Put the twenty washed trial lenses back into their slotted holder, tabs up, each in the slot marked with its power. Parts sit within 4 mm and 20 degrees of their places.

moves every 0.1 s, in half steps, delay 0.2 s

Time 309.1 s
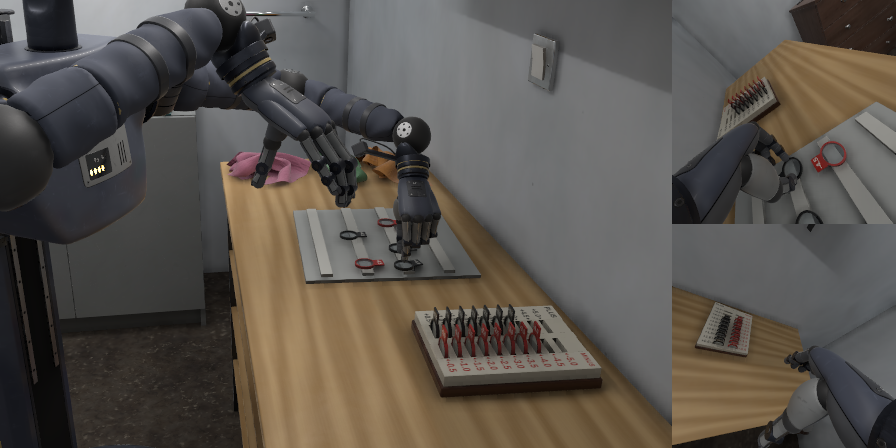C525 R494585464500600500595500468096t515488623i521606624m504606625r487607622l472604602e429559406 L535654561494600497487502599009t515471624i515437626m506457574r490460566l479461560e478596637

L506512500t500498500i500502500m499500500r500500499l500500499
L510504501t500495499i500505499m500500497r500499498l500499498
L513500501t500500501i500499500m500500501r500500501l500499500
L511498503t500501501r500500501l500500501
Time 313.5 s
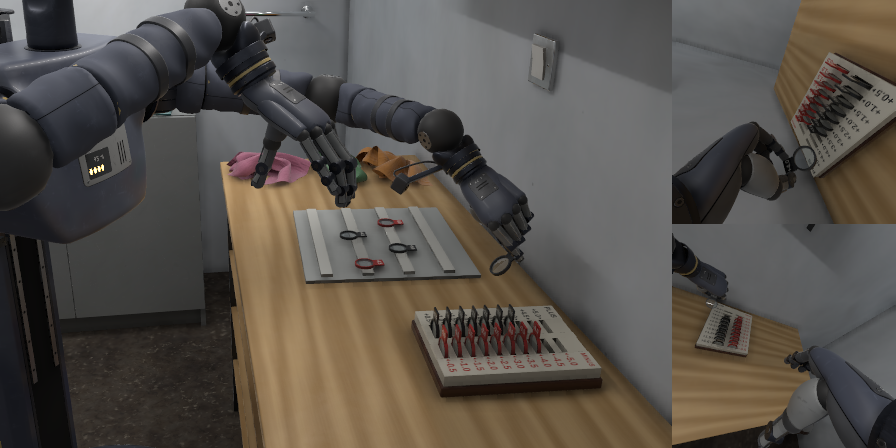C525 R494585464500600500595500468096t515488623i521606624m504606625r487607622l472604602e429559406 L580630509563577509483502599008t515468625i515436625m506456565r490459558l478459552e501591595

L521546459503508477500
L511542480501504484500
L503530494
L500514500
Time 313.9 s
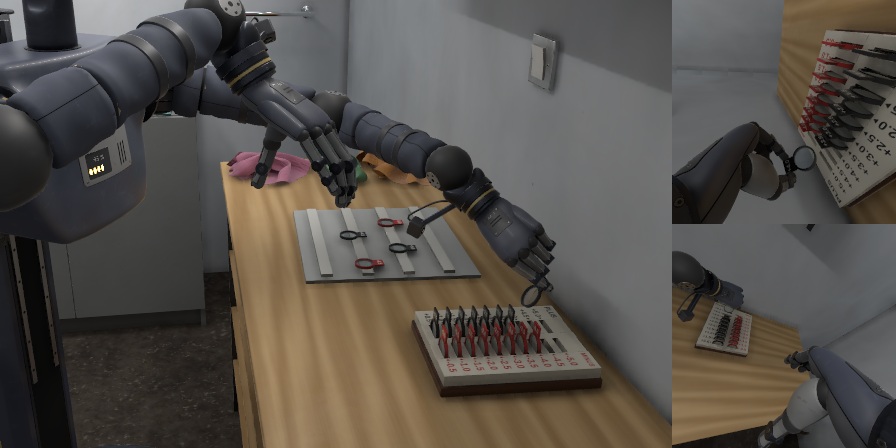C525 R494585464500600500595500468096t515488623i521606624m504606625r487607622l472604602e429559406 L585637500574567508489501599008t515468625i515436625m506456565r490459558l478459552e502596585

L500506503499500499500
hold
hold
hold
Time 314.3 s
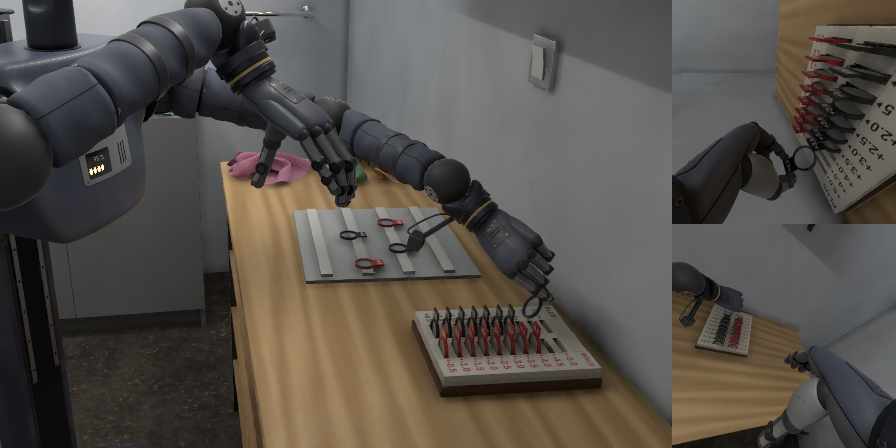C525 R494585464500600500595500468096t515488623i521606624m504606625r487607622l472604602e429559406 L585638500574567507489502599008t515468625i515436625m506456565r490459558l478459552e501598585

L501520501
L501538501501502499500t502492498r500499499
L501536501
L500520500
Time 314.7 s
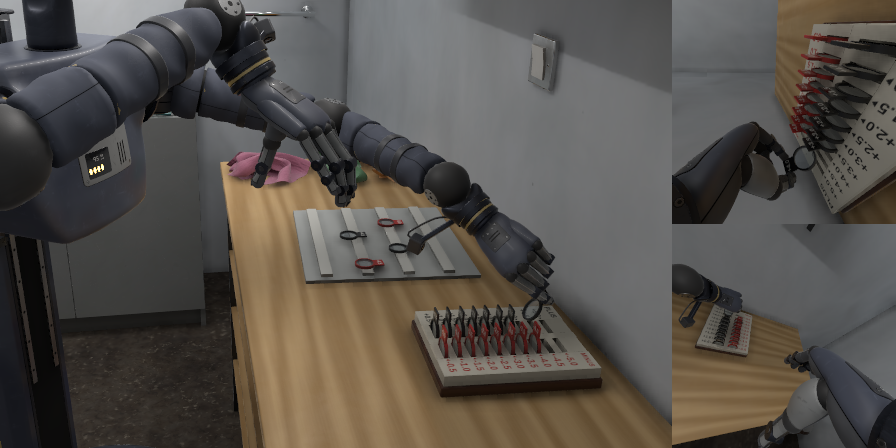C525 R494585464500600500595500468096t515488623i521606624m504606625r487607622l472604602e429559406 L585642501574566507489502599008t515468625i515436625m506456565r490458558l478459552e501599584

L494506500
L490500499
L487498499e500492511
L482496499e501494513
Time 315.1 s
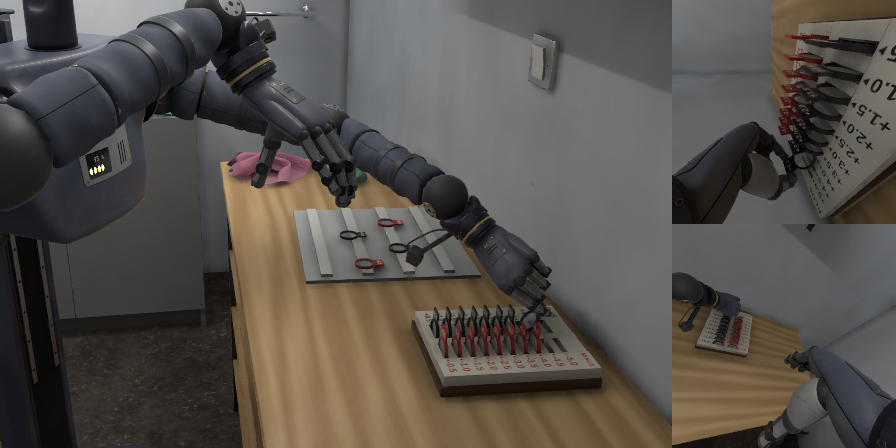C525 R494585464500600500595500468096t515488623i521606624m504606625r487607622l472604602e429559406 L585645501575566507490501599008t516468625i515436625m506456565r490458557l478459552e500601584

L482496499e499502513
L480500497t501494498i501505499
L480504497t500498500i500502500
L482508499t500501500i500499500
